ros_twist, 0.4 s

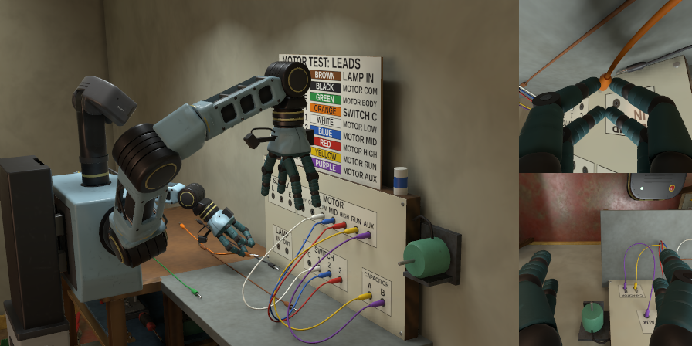R 320 -419 384, 0 0 -100, 0 100 0, 112, tips 19 -66 131, 19 66 131, -19 66 131, -19 -66 131. L 519 186 77, 54 -51 -67, 69 73 0, 8, tips 18 12 130, 19 -13 131, -19 -7 129, -19 7 129. Base. Camera -314 -1515 691, 45 87 -20, 88 -47 -3

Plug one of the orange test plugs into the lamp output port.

right_twist: {linear: {x: 0.000, y: 0.000, z: 0.000}, angular: {x: 0.00, y: 0.00, z: 0.00}}
right_gripper: {position: 0.112}
right_thumb: {thumb_x: 0.000, thumb_y: 0.000, thumb_z: 0.000}
right_index: {index_x: 0.000, index_y: 0.000, index_z: 0.000}
right_middle: {middle_x: 0.000, middle_y: 0.000, middle_z: 0.000}
right_ring: {ring_x: 0.000, ring_y: 0.000, ring_z: 0.000}
left_twist: {linear: {x: 0.004, y: -0.081, z: 0.022}, angular: {x: 0.02, y: -0.01, z: 1.17}}
left_gripper: {position: 0.000}
left_thumb: {thumb_x: 0.000, thumb_y: -0.012, thumb_z: -0.007}
left_index: {index_x: 0.000, index_y: 0.015, index_z: -0.008}
left_middle: {middle_x: 0.000, middle_y: 0.015, middle_z: -0.010}
left_ring: {ring_x: 0.000, ring_y: -0.015, ring_z: -0.010}
cmd_vel: {linear: {x: 0.000, y: 0.000}, angular: {z: 0.000}}
